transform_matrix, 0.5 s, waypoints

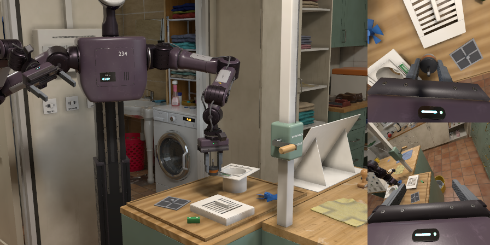R 441 -249 472, 66 58 -48, 50 -81 -30, 110. L 470 299 139, 0 0 -100, -7 -100 0, 39. Base. Camera 1983 -324 648, -93 31 -20, 32 95 -2
right matrix: 0.562 0.499 0.659 0.441 0.042 -0.813 0.581 -0.249 0.826 -0.299 -0.478 0.472; gripper: 0.110
left matrix: 0.998 -0.070 -0.001 0.470 -0.070 -0.998 -0.002 0.299 -0.001 0.002 -1.000 0.139; gripper: 0.039
base: 0.000 0.000 0.000

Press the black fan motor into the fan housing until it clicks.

right matrix: 0.562 0.499 0.659 0.441 0.042 -0.814 0.580 -0.248 0.826 -0.298 -0.478 0.472
left matrix: 0.949 0.314 0.001 0.383 0.314 -0.949 -0.005 0.434 -0.001 0.005 -1.000 0.135; gripper: 0.000
